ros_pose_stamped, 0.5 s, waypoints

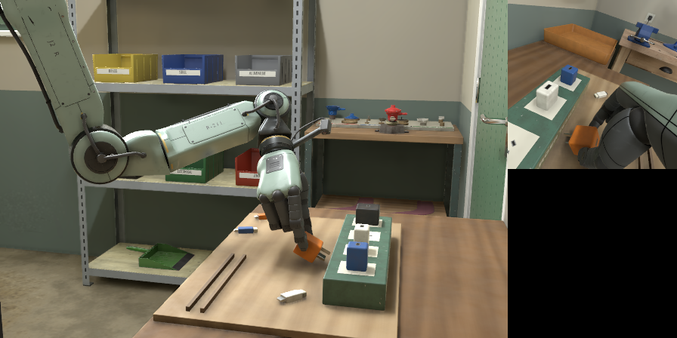R 562 89 862, 31 -3 -95, -8 -100 0, 18, tips 19 31 149, 20 83 150, 8 54 76, -13 52 68. Base. Camera 641 -974 1201, -16 97 -20, 99 16 1
pose: {position: {x: 0.5624, y: 0.0886, z: 0.8623}, orientation: {x: 0.986, y: -0.041, z: 0.159, w: 0.008}}
gripper: {position: 0.0182}
thumb: {thumb_x: 0.0194, thumb_y: 0.0311, thumb_z: 0.1486}
index: {index_x: 0.0199, index_y: 0.0830, index_z: 0.1499}
middle: {middle_x: 0.0079, middle_y: 0.0539, middle_z: 0.0758}
ring: {ring_x: -0.0133, ring_y: 0.0520, ring_z: 0.0678}
base: {forward: 0.0000, left: 0.0000, turn_left: 0.000}

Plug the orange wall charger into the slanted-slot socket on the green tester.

pose: {position: {x: 0.5733, y: 0.0879, z: 0.8691}, orientation: {x: 0.985, y: -0.041, z: 0.167, w: 0.005}}
gripper: {position: 0.0038}
thumb: {thumb_x: 0.0204, thumb_y: 0.0370, thumb_z: 0.1476}
index: {index_x: 0.0208, index_y: 0.0770, index_z: 0.1489}
middle: {middle_x: 0.0079, middle_y: 0.0531, middle_z: 0.0764}
ring: {ring_x: -0.0133, ring_y: 0.0514, ring_z: 0.0681}
base: {forward: -0.0001, left: 0.0000, turn_left: 0.000}
